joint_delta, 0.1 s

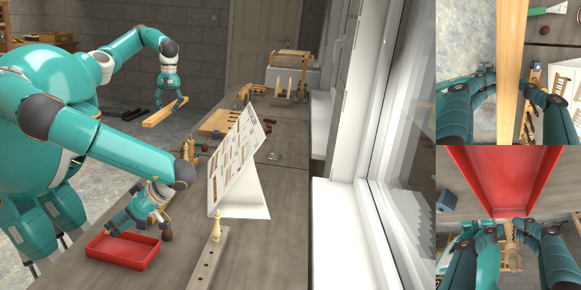R joints 102 64 -101 74 127 -102 120, 416 -315 78, -70 5 -71, -8 -100 1, 11, tips 0 -14 144, 12 14 146, -12 14 146. L joints 84 111 -51 139 -70 84 52, 321 325 207, 1 1 -100, 100 -1 1, 30, tips 0 22 144, 12 -25 146, -12 -25 146. Torso joints 420. Base. Camera 806 -1041 594, -19 92 -35, 97 22 6

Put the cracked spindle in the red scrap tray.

R482479484478498523483489t500521490i500483493m500483493 L499498499500499500501485t500475489i500523492m500524491 T501 B500500500
